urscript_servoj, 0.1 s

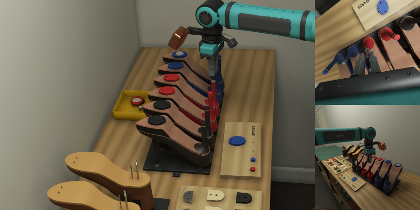R joints 11 -1 91 0 89 -3, 637 -111 229, 0 0 -100, 13 99 0, 14. Base. Camera 216 1468 1174, 32 -77 -55, -94 -33 -8
servoj([0.1899, -0.0157, 1.5965, -0.0025, 1.5608, -0.0567])
rq_move(223)
set_base([0.000, 0.000, 0.0000])

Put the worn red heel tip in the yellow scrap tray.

servoj([0.1868, -0.0050, 1.5792, -0.0010, 1.5642, -0.0233])
rq_move(254)
set_base([0.000, 0.000, 0.0001])
